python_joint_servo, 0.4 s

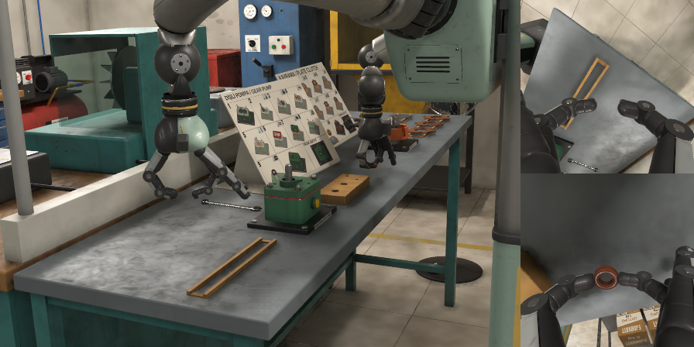R joints 92 86 -124 103 -59 -7 -150, 353 -523 25, -1 -1 -100, -24 -97 1, 25, tips 0 -23 129, 23 89 140, 0 19 130, -23 84 142. L joints 122 70 -130 122 -76 2 -12, 414 376 180, 1 1 -100, 87 49 1, 24, tips 0 22 129, 23 -102 129, 0 -20 130, -23 -101 131. Torso joints 837. Base. Camera -204 1329 511, 43 -87 -25, -90 -43 -4
right.servo_j([1.599, 1.500, -2.160, 1.805, -1.029, -0.128, -2.626])
right.gripper.move(0.025)
right.move_thumb(0.000, -0.023, 0.129)
right.move_index(0.023, 0.089, 0.140)
right.move_middle(0.000, 0.019, 0.130)
right.move_ring(-0.023, 0.084, 0.142)
left.servo_j([2.121, 1.225, -2.276, 2.134, -1.320, 0.043, -0.208])
left.gripper.move(0.024)
left.move_thumb(0.000, 0.022, 0.129)
left.move_index(0.023, -0.102, 0.129)
left.move_middle(0.000, -0.020, 0.130)
left.move_ring(-0.023, -0.101, 0.131)
torso.move(0.837)
base.move(0.000, 0.000, 0.000)

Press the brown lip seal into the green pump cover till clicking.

right.servo_j([1.594, 1.394, -2.073, 2.034, -1.140, -0.209, -2.115])
right.gripper.move(0.010)
right.move_thumb(0.000, -0.019, 0.127)
right.move_index(0.023, 0.087, 0.141)
right.move_middle(0.000, 0.013, 0.128)
right.move_ring(-0.023, 0.079, 0.145)
left.move_index(0.023, -0.102, 0.130)
left.move_ring(-0.023, -0.104, 0.128)
